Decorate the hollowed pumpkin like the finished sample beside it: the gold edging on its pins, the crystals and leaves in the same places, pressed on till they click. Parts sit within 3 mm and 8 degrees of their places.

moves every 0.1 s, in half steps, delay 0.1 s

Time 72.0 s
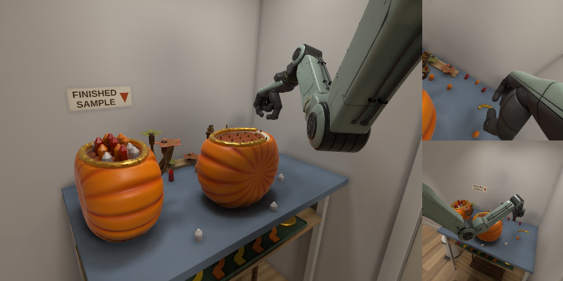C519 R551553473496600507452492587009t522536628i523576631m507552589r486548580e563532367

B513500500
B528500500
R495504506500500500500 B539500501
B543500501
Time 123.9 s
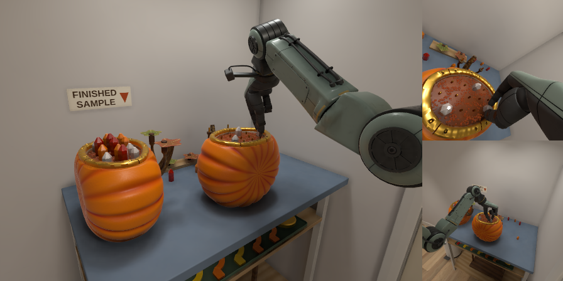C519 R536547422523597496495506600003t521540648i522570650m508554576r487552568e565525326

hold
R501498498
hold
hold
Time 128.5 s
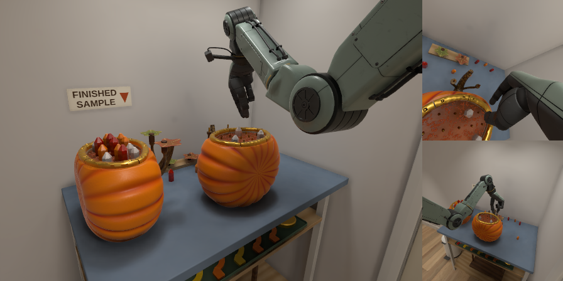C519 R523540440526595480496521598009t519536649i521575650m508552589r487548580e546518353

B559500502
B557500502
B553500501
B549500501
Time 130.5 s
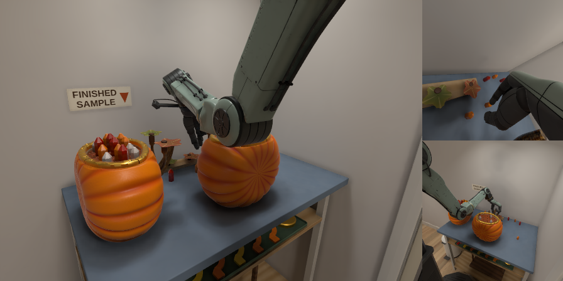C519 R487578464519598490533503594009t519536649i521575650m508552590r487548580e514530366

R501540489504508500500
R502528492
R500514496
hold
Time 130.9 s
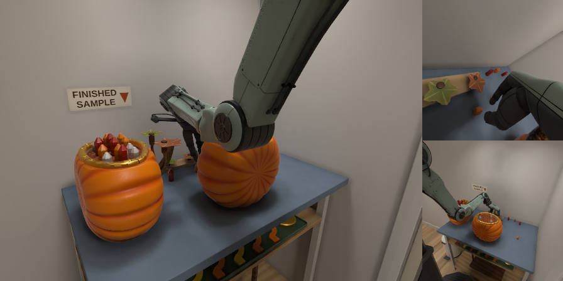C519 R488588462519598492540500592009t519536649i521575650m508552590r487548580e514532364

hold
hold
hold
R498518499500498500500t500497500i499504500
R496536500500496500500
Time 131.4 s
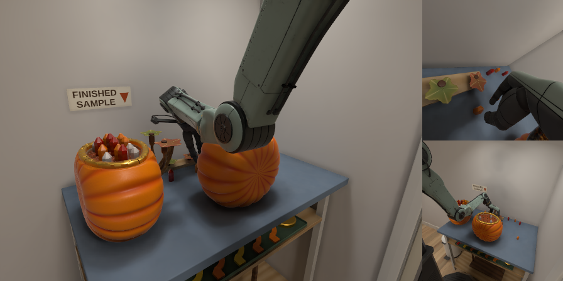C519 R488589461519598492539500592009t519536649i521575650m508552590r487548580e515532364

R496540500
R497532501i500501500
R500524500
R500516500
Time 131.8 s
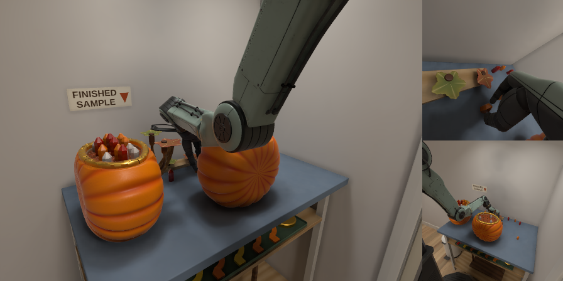C519 R487597461519598492538500593014t519533649i520579650m508552590r487548580e514532364

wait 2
R500500500
hold
Rt501502500i500499500
Rt500505500i500496500
hold
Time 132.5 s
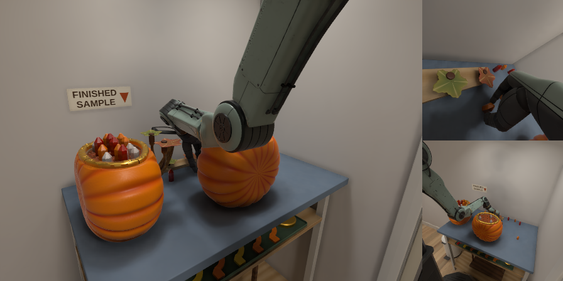C519 R487598461519598492538500593013t519533649i521579650m508552590r487548580e514532364

Rt500505500i500496500
Rt500504500i500496500
Rt500504500i500496500
Rt500500499i500499500
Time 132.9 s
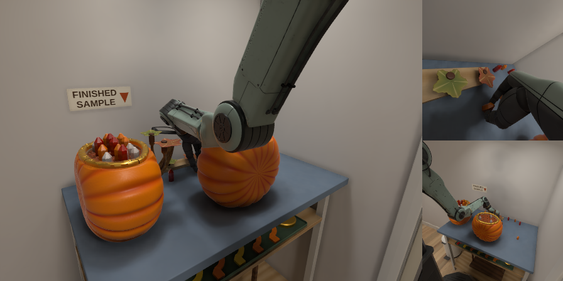C519 R487598461519598492538500593006t519539649i521575650m508552590r487548580e514532364

Rt501507498i501493498m500500499r500500499
Rt502515495i503486495m500499496r500500496
Rt502520494i503481493
Rm500500496r500500496
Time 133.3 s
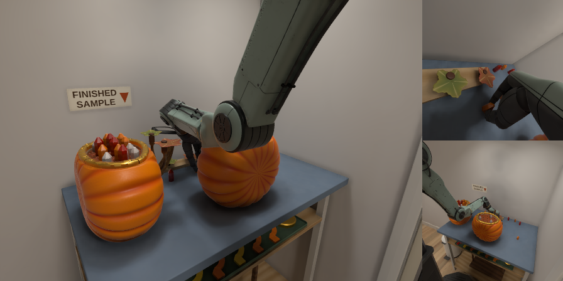C519 R487598461519598492538500593003t519540648i521573650m508552588r487549579e514532364

Rt502519494m500500496r500500497
Rm500500496r500500497
Rm500500496r500500497
Rm500500496r500501497
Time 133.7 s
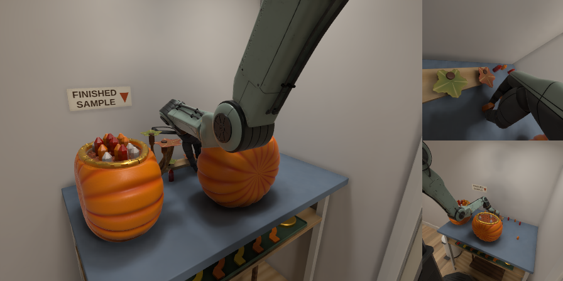C519 R487598461519598492538500593002t519541648i521572650m508552583r487549574e514532364

R501494498
R499472497500498500500m500500496r500501497
R496444491500494500500
R488420476500488500500m500501497r500501497
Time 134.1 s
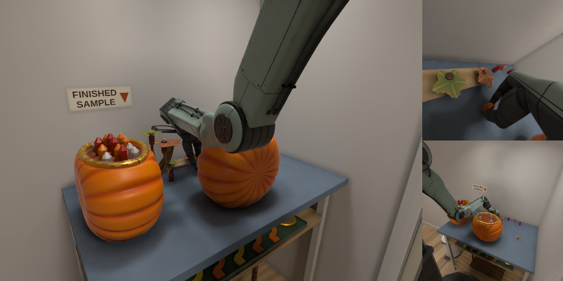C519 R487596461519598492537500593002t519541648i521572650m508552579r487550571e515532363

R479408459500484500500
R473404445501482498500
R473402436501482498500t503519494m500501499r499501499
R487404430500482500500
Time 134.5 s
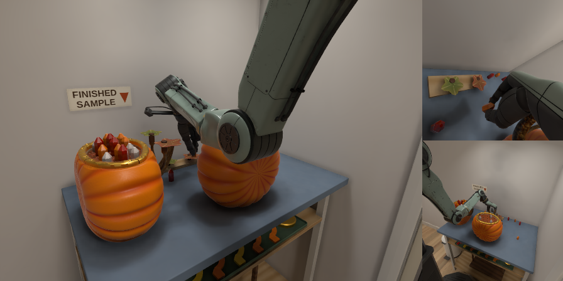C519 R483576453520598496526499596003t519541648i521572650m509553576r487551568e517535356

R506406429498482499500
R535412430498482499500
R556420432498482499500
R569432439498484499500
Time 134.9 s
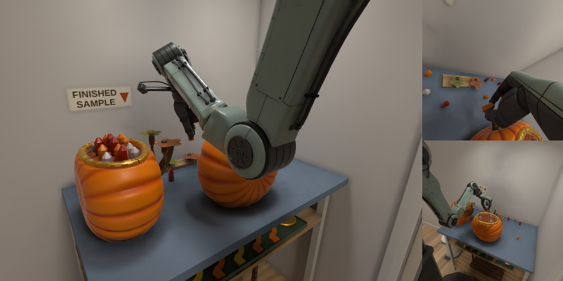C519 R484556438520598500513497599003t519541648i521572650m509554575r486551567e521538347

R569444446498486499500
R566458451498488499500
R561474458498488499500
R551498468498490499500
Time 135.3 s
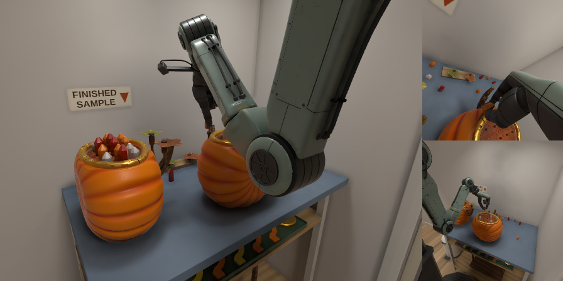C519 R499543426520598503501497600003t519541648i521572650m509554575r486551567e530540338

R537516477500494500500
R520526488
R506526497
R502516501
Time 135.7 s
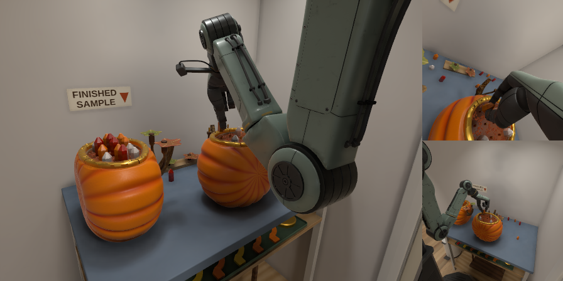C519 R507545420519598504496497600003t519541648i521572650m509554575r486551567e536541329

R500506500498500499500
R500500500
hold
hold
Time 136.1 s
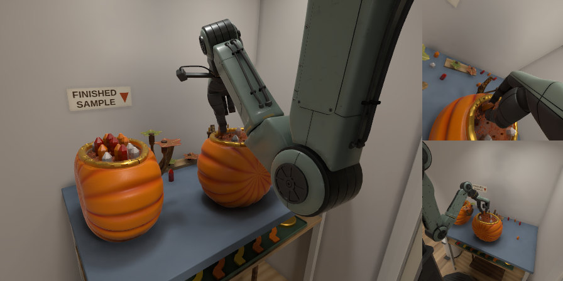C519 R507547420520598503496498600003t519541648i521572650m509554575r486551567e537541328

hold
R500502500500498500500
R503506499
R503508499502498501500
R500510500
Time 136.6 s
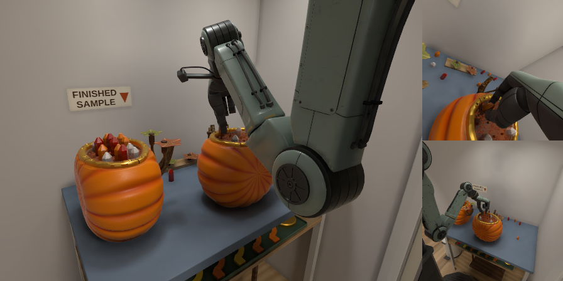C519 R508548420520598503495498600003t519541648i521572650m509554575r486551567e537541328

R500512500
R500514500
R500514500
R500512500
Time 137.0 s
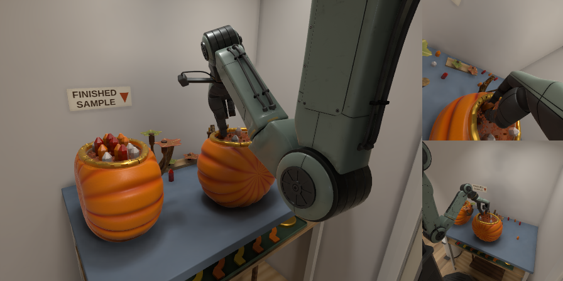C519 R508550420519598504494497600003t519541648i521572650m509554575r486551567e538541326

R500514500
R502518501498500499500
R500520500
hold
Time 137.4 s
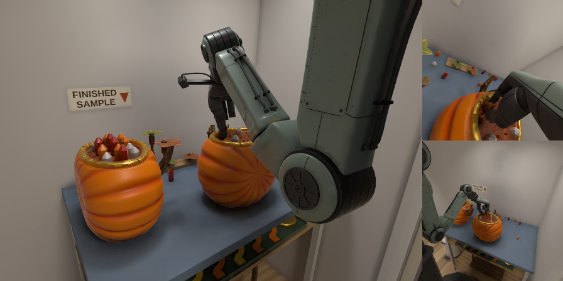C519 R508551420519598505494497600003t519541648i521572649m509554575r486551567e539541325

hold
R502510501t502513496i502487496
R502502501t501504499i501496499
Rt499500500i500501500
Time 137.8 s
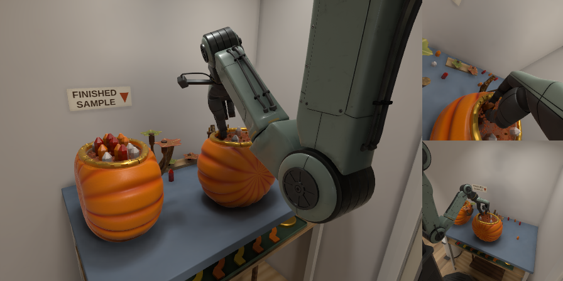C519 R508551420519598504494497600003t519541648i521572650m509554575r486551567e539541325

R502498501t500499500
R502472501500492500500i500501500
R496450500501482498500i500501500
R468460497500470496500
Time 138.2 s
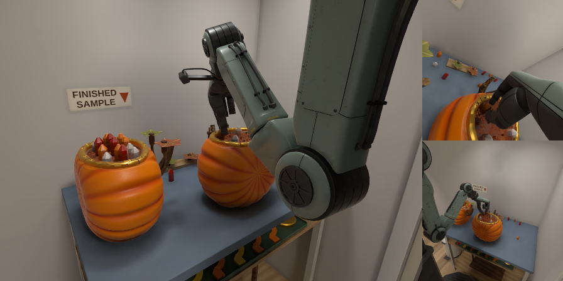C519 R508547420520598505490497599006t518539648i521574650m509554575r486551567e538541327

R437488496498458495500t500498500m500499506r500498505
R412510496500446496500m500499505r501499506
R403522499503440495500t501498500m499499509r501499506
R407530505503438495500i499501500r500499507
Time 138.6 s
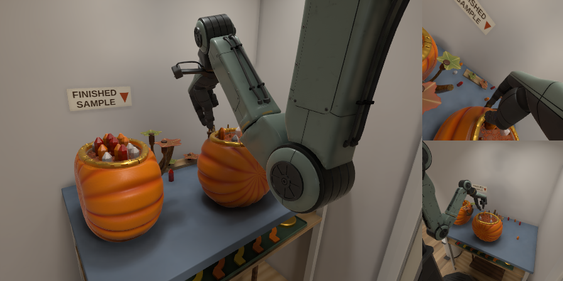C519 R493545420521597512457498590007t518538648i521575650m509553580r486550572e535541330

R415534516502436496500t501499500m500501505r500499506
R423540525504436497500m500500503r500499505
R431544532505436498500m500500503
R437548537505436498500m500500503
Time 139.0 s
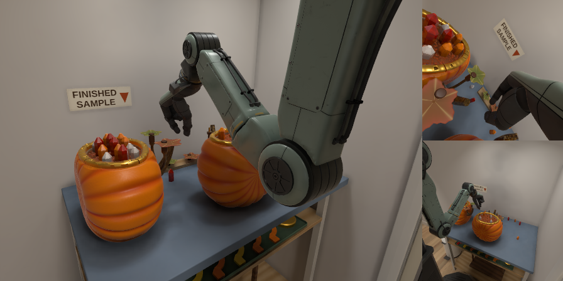C519 R475553424517596524420499560009t519537648i521576650m508553586r487549579e533541334

R443550540505438498500
R445550543507438499500m500500502
R448552547506436501500
R451552549506438501500
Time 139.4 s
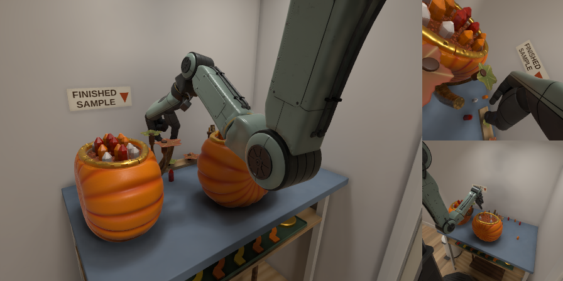C519 R461563433505594534401500516009t519537648i521576650m508553589r487549579e529540343

R451552549506442501500
R455550546505448503500
R459546544505454503500
R460544542505458503500
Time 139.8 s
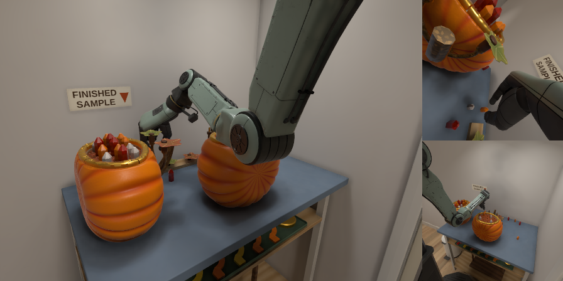C519 R450574444490592537404500474008t519537648i521576650m508552589r487549579e522535358

R462540538504462502500
R465536536504468502500
R466534534504474502500
R467534532502478501500
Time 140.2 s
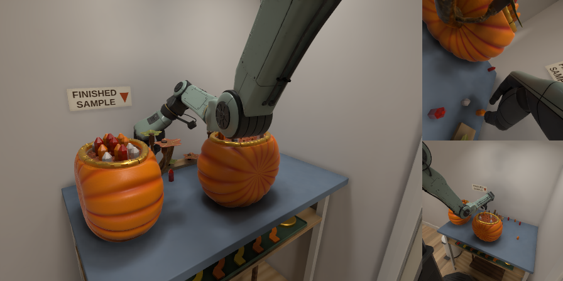C519 R441583452479591535414500449008t519537648i521576650m508552589r487549579e515528373

R472528528502484501500
R478522520
R487514511
hold
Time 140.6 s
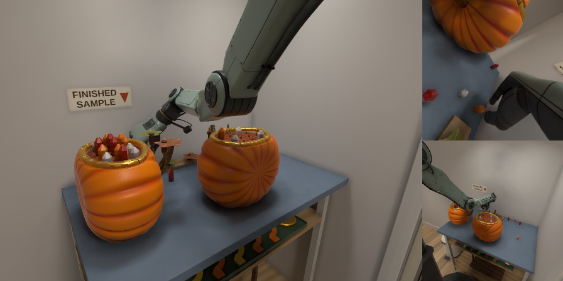C519 R435589458475591534419500441008t519537648i521576650m508552589r487549579e509519384

hold
hold
hold
hold
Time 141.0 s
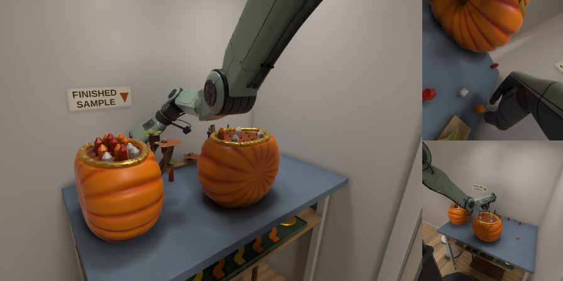C519 R435589458475591534419500441008t519537648i521576650m508552589r487549579e509518385

R497518501500504500500t500497500i500503500
R494536499500506500500
R496538500
R498532499
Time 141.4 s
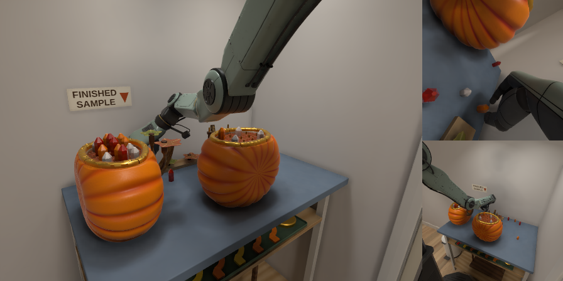C519 R434594458476591535418500443012t519534648i521578650m508553590r487549579e508518385

R500524500
R500516500
R500508500
hold
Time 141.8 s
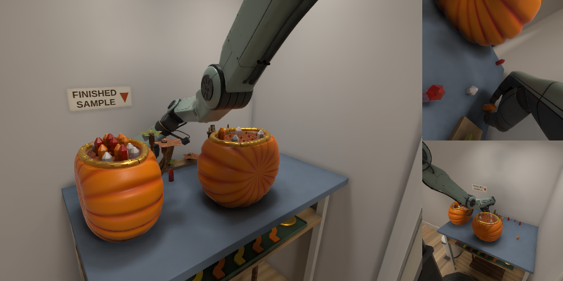C519 R434599458476591535418500443013t519534648i521579650m508553590r487549579e507516387

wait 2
Rt500501500i499499500
Rt500505500i500496500
hold
Ri500495500
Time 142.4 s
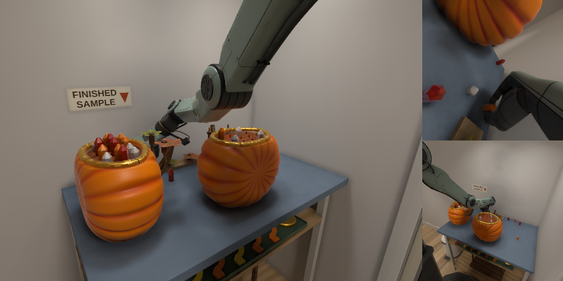C519 R434599458476591535418500443011t519535648i520578650m508553590r487549579e507516387

Rt500503500i500496500
Rt500503500i500496500
Rt500499500i500499500
Rt501507498i501492498m500500498r500500499
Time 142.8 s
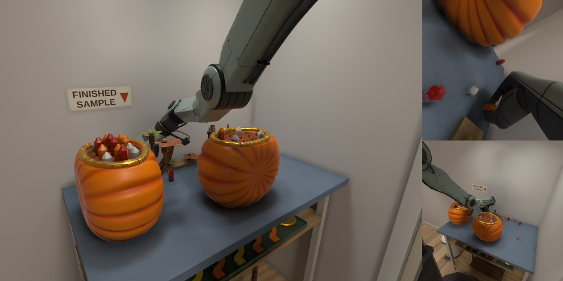C519 R434599458476591535418500443005t519539649i521573650m508553590r487549579e507516387

Rt502514496i503485495m500499496r500500496
Rt502520494i503481493
Rm500500496r500500496
Rt502520493i503481493m500500496r500500497
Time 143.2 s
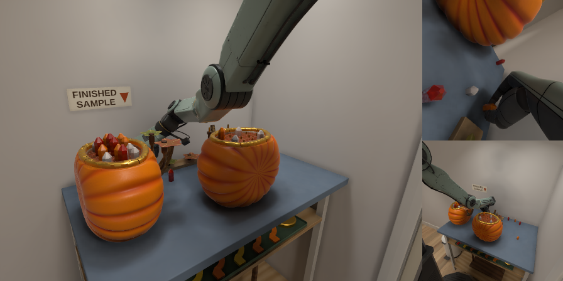C519 R434599458476591535418500443003t519540648i521571650m508552586r487549576e507516387

Rm500500496r500500497
Rm500500496r500501497
Rt503519494m500500496r500501497
R500496500500502500500
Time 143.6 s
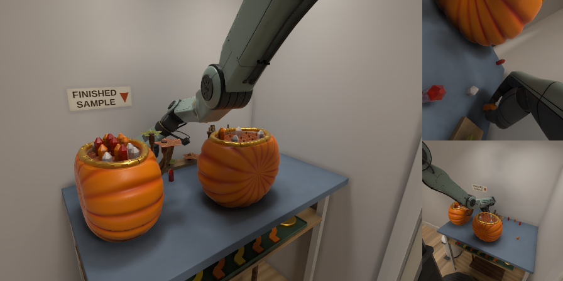C519 R434599458476591535418500443002t519540648i521571650m508552581r487549572e507516387

R504478497500506500500m500500496r500501497
R509458496500510500500
R515450492500514500500
R523456487500518500500m500502499r500501498
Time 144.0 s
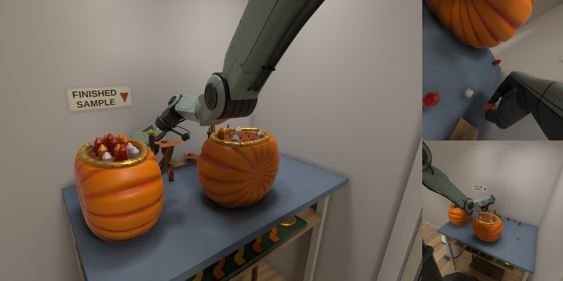C519 R436593457478591536415500448003t519540648i521571650m508552577r487550569e509520383

R532462483500520500500
R534462482500522500500
R534460482500524500500
R540460480500530500500
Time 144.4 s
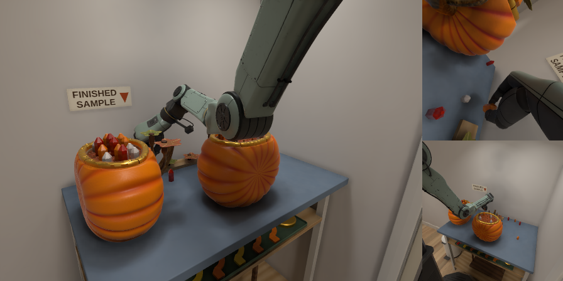C519 R443584454484591539408500462004t519540648i521571650m508554576r486551567e515528372

R549458476500536500500
R553456473500538500500
R556452471500542500500
R562450467500550500500
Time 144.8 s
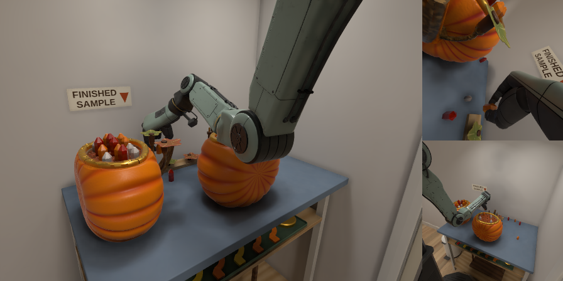C519 R454574449495591542401500488004t519540648i521571650m508554576r487551567e522535358

R568446466500556500500
R572442463500560500500
R575442465501562498500
R575442465499564497500
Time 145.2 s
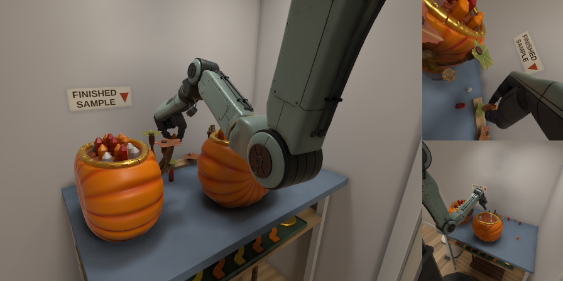C519 R470562441512591540405499531004t519540648i521571650m508554576r487551567e529540343

R575442465498566499500
R578442469501566498500
R582442469501564498500
R590444471499564497500
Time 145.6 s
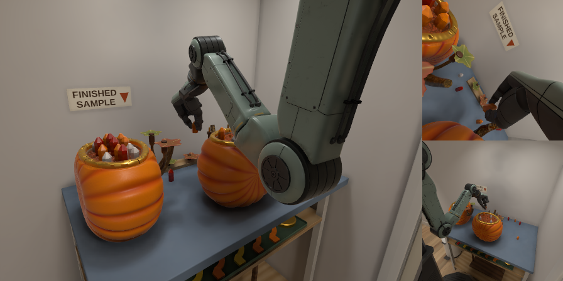C519 R488549433529591530431498572004t519540648i521571650m508554576r487551567e533541335

R596452476499564497500
R604464487499560497500
R605480494497554496500
R598498498497546496500t504520493i503482493
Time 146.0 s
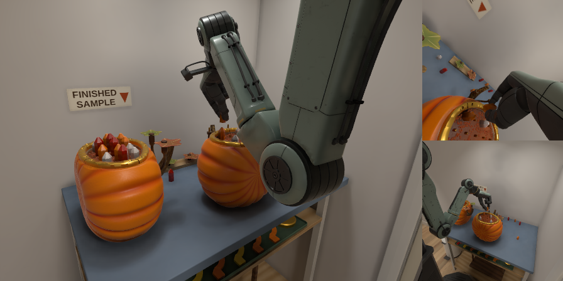C519 R507540428538591516465498594004t519540648i521571650m508554576r487551567e533541334

R582514498499534497500
R561528496499522497500
R540534496499514497500
R519534499
